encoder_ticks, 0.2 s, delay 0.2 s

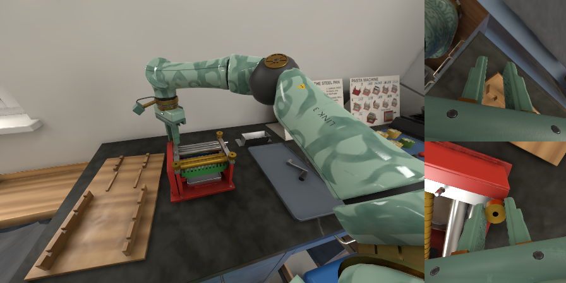R joints 123 15 -117 62 152 -102 146, 599 -133 1067, 0 0 -100, 96 28 0, 23. L joints 126 74 -102 122 146 -122 16, 388 342 1060, 0 1 -100, 97 26 0, 22. Torso joints 295. Base. Head -29 34. Camera 160 -43 1349, 72 -41 -56, -49 -87 0
3449,2221,719,2754,3775,887,3704,23,3487,2891,887,3440,3709,656,2227,22,295,0,0,2048,1713,2439

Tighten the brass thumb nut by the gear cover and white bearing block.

3438,2227,745,2757,3755,873,3624,34,3487,2891,887,3440,3710,656,2227,22,295,0,0,2048,1714,2439
